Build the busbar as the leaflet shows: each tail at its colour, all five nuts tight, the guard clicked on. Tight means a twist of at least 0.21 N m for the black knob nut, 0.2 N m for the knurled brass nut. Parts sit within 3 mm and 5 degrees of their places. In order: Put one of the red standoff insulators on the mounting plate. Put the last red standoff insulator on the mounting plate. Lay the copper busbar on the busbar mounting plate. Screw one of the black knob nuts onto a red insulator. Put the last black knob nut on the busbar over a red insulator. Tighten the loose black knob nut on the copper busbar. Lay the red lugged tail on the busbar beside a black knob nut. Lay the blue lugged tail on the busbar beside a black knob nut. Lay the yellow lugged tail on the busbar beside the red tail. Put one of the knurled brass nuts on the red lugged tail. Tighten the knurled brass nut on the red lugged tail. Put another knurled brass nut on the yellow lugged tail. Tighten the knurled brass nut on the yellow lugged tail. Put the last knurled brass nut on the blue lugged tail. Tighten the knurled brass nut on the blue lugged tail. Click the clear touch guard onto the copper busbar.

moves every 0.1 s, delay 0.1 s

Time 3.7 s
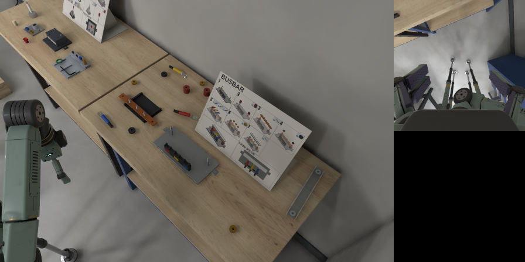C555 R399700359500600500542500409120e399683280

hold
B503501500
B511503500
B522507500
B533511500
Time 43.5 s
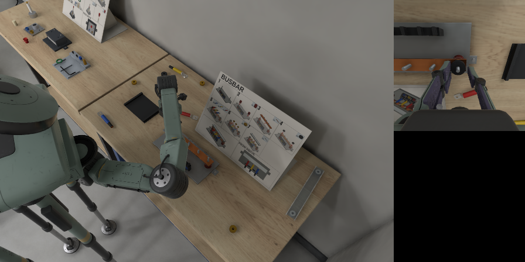C555 R474756435500600500430500571037e481707347

R500499488
R521500509
R530501527
R521501527
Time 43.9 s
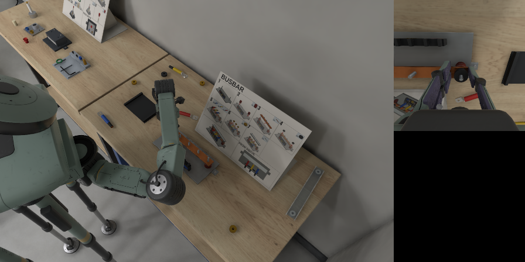C555 R476756434500600501429499571037e479708342

R502500513
R479499489
R469500473
R480499474
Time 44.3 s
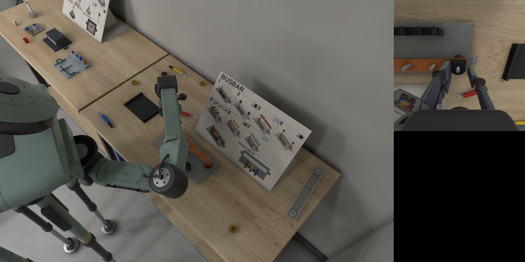C555 R475756435500600500430500571037e480707347

R499499487
R520501510
R530501527e514504528
R522501526e511501527
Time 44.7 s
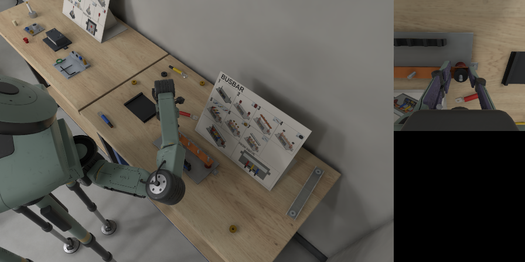C555 R476756434500600501429499571037e479707342

R502501514e504498514
R484499496
R479499483
R487499482
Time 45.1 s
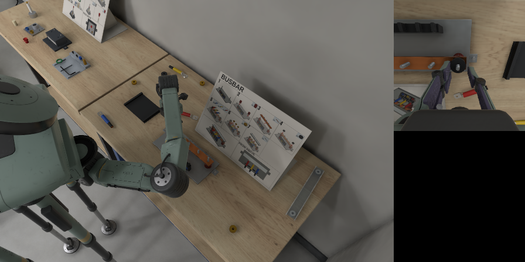C555 R475756435500600500430500571036e480707346

R501499489
R516499504
R522500517
R514500518
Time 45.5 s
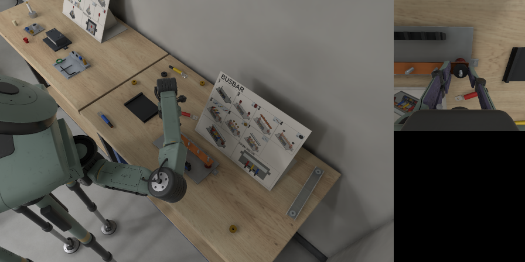C555 R477756435500600501430499571037e480708344

R498500510
R484500496
R479500483
R486500482
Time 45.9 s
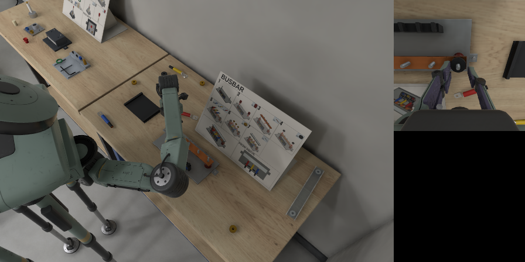C555 R476756436500600500430500571037e481707348

R501500488
R516500504
R521501517
R514501519
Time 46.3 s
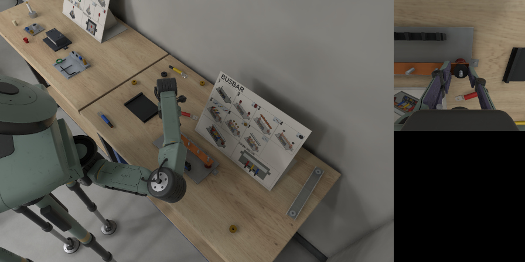C555 R477756435499600500429499571037e480708344

R500500512
R487500498
R483500488
R487500487
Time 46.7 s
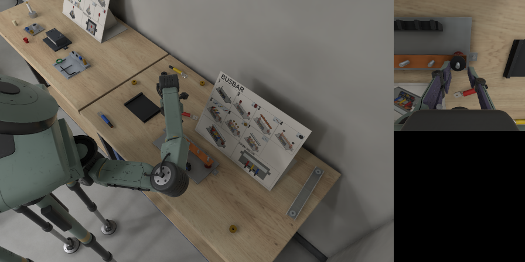C555 R477757437501600500430500571037e481707348

R496499492e500506494
R501500497e501504498
hold
hold
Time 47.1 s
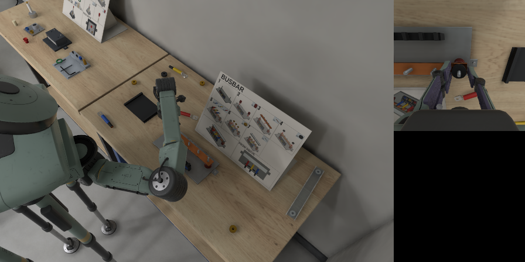C555 R475756434500600500430500571036e480708345

hold
R500500500500500500484
hold
hold
R500500500
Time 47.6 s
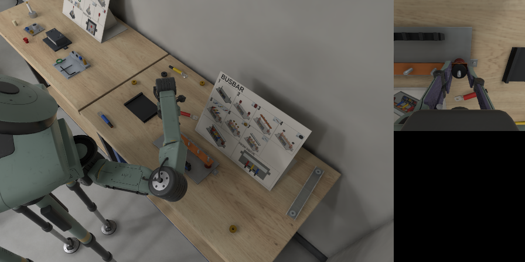C555 R475756434500600500430500571031e480708345

hold
hold
R500500500500503500500
R500500500500518500500
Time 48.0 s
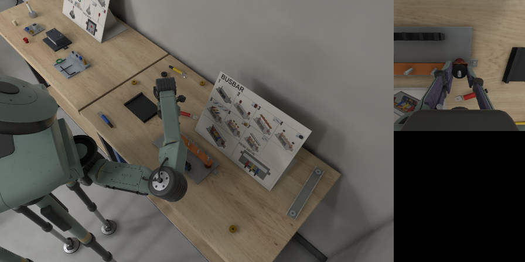C555 R475756434500600500430500571030e480708345

R500500500500535500500
R500500500500543500500e497494499
R500500500500544500500e499498500
R500500500500545500500e501502501
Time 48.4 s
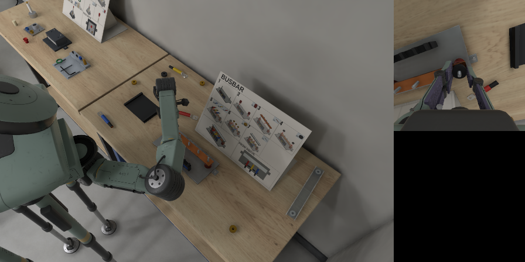C555 R475756434500600500464500593030e478704344

R500500500500543500500e500500500
R500500500500534500500
R499500500500523500500e500500500
R499499500500515500500e504508501
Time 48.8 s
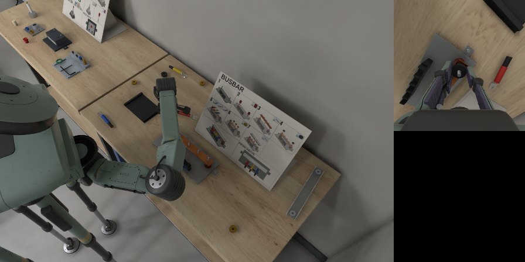C555 R476757434500600500521500598030e478704344

R499499500500510501500e504508500
R499499500500507501500
hold
hold
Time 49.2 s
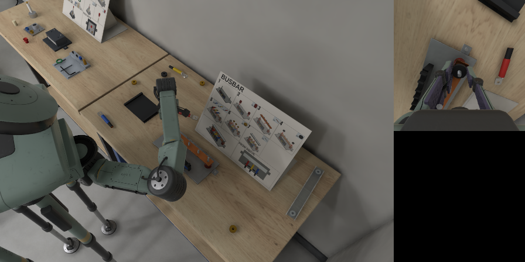C555 R475757434500600500534500594030e479706345

R499499500500502500516
hold
hold
hold
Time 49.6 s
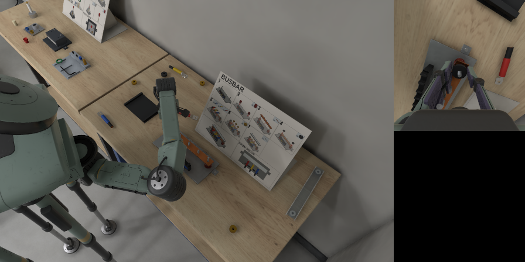C555 R475756434500600500536500593036e479706345

hold
hold
R500498501
R500485502
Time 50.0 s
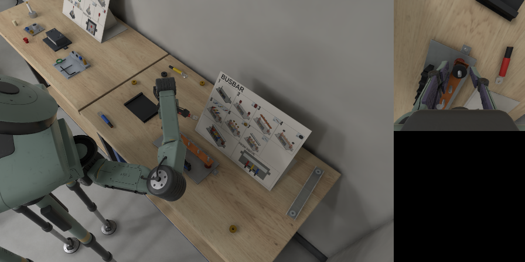C555 R475756434500600500537500593046e479706345

R499473507500498500500
R495474525500490500500e507492529
R492483545500481500500
R491493557500476501500
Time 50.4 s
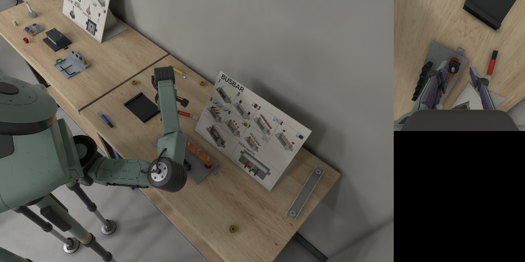C555 R474747442500600500527500596046e480702350

R491498559500476500500
R490499560500476500500
R490500560501476500500
R490501560501476499500
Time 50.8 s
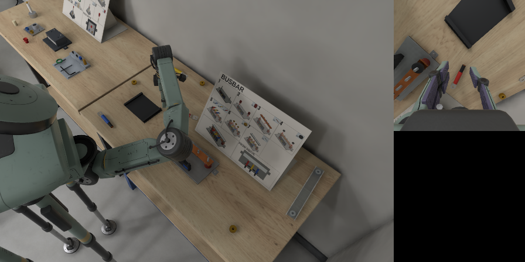C555 R470745467499600499492501600046e484702377

R490501560501475499500e494510561
R491501558501476499500e489509559
R491501559501476500500
R491501559501476500500
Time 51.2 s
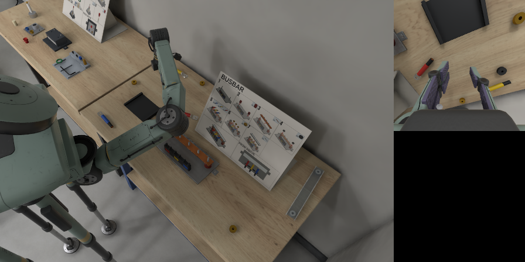C555 R466745493499600499456501590046e482705404

R490502560501475499500
R491507558502473499500
R491514556502471499500
R494526543501481499500
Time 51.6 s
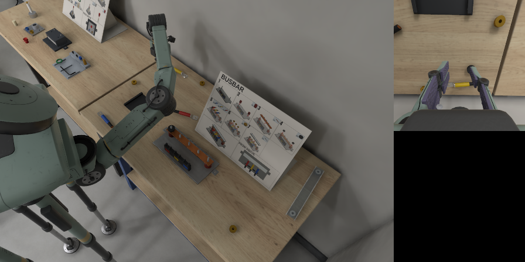C555 R462747518499600499425500566046e470708429

R495534530
R499531515
R501523505
R501512501
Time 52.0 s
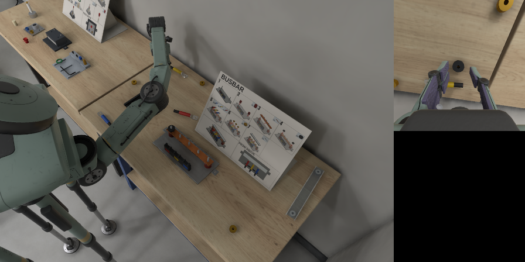C555 R460759529500600499418500557046e462715441

hold
R500501500
hold
R501501500
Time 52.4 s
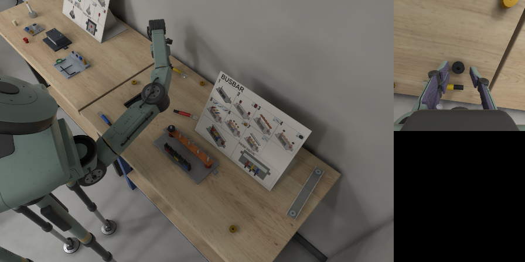C555 R460761529500600500418500558046e463716440

R501507500
R502513500
R502514500
R502511500
